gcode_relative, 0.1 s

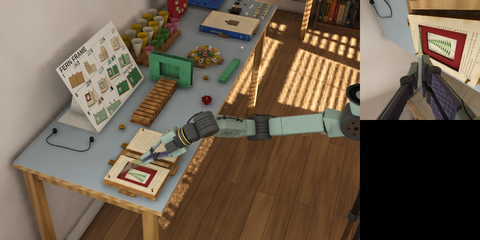R 862 377 109, 73 31 -60, -66 14 -74, 4. Base. Camera 330 1406 1220, 29 -72 -63, -92 -38 1

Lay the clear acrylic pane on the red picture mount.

G91 G1 X0.3 Y0.5 Z-2.4 A0.0 B0.0 C0.0 S0.0
